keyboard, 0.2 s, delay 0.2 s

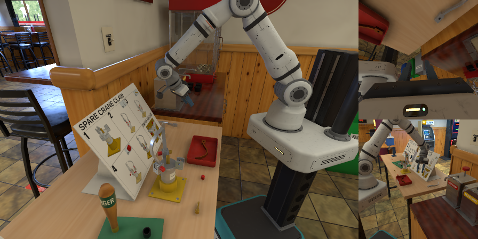R 51 359 871, 51 80 31, -55 2 84, 35. Base. Camera 1423, 1 46 89, 100 -1 0

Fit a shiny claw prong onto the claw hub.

> a22 f11 w17 e8
